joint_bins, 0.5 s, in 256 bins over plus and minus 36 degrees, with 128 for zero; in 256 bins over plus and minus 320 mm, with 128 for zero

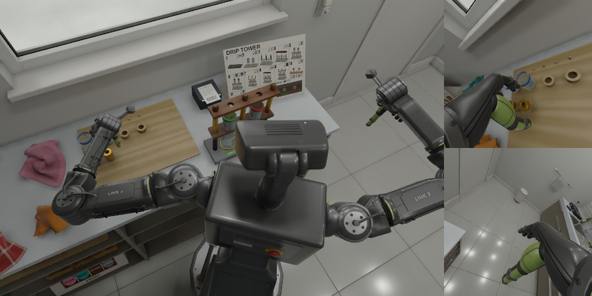R joints 113 61 -97 106 -113 104 -88, 488 -371 1135, -1 1 -100, 58 -82 -1, 96, tips 15 -12 123, 21 106 124, 4 106 125, -13 107 122, -28 104 102. L joints 106 117 -111 112 48 -71 67, 265 634 954, -2 -1 -100, -44 -90 2, 76, tips 15 -1 124, 24 -92 126, 7 -92 125, -10 -40 66, -21 -39 59. Torso joints 456. Base. Camera -262 68 1941, 51 10 -85, 23 -97 3

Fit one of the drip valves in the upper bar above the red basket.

128 128 128 128 128 128 128 255 128 128 128 128 128 128 128 128 128 128 128 128 128 128 128 131 130 111 104 121 146 132 201 128 128 128 128 128 128 128 128 128 128 128 128 128 128 128 128 128 128 128
